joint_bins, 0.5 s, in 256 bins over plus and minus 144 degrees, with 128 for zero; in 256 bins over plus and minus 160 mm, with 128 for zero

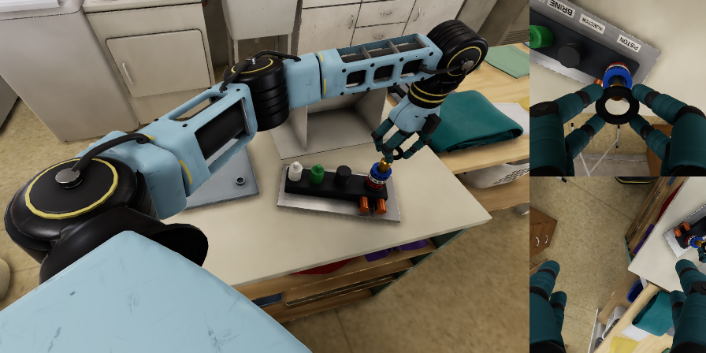R joints 138 7 -138 36 -33 110 108, 541 -180 488, 0 0 -100, 0 100 0, 112, tips 19 -66 131, 19 66 131, -19 66 131, -19 -66 131. L joints 82 21 -72 64 -104 100 13, 586 141 186, 0 0 -100, 89 -46 0, 27, tips 19 21 130, 19 -22 130, -19 -21 131, -19 20 131. Torso joints 785. Base. Head 46 52. Camera 107 54 598, 42 44 -79, 72 -69 0

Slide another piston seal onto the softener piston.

128 128 128 128 128 128 128 255 128 128 128 128 128 128 128 128 128 128 128 128 126 128 127 128 127 126 128 26 128 128 128 128 128 128 128 128 128 128 128 127 128 128 128 128 128 128
